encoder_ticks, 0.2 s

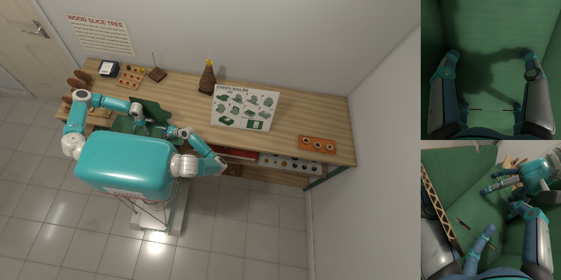R joints 19 34 -43 111 76 -42 37, 361 -20 832, 14 90 -42, 99 -9 13, 126, tips 0 -98 105, 46 0 123, 0 88 114, 1 0 113. L joints 76 38 -90 107 -104 72 -51, 383 109 812, 0 -1 -100, -73 -68 0, 126, tips 0 73 123, 73 0 123, 0 -73 123, -74 0 123. Torso joints 442. Base. Camera -317 -394 2176, 44 2 -90, 14 -99 5
2264,2432,1554,3307,2914,1569,2474,126,0,-98,105,46,0,123,0,88,114,1,0,113,2911,2483,1029,3264,861,2865,1472,126,0,73,123,73,0,123,0,-73,123,-74,0,123,442,0,0,2048

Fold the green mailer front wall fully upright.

2282,2430,1560,3306,2952,1538,2520,126,0,-98,105,46,0,124,0,81,118,5,0,111,2899,2482,1025,3255,855,2854,1475,126,0,70,125,73,0,123,0,-74,122,-68,0,125,441,0,0,2048
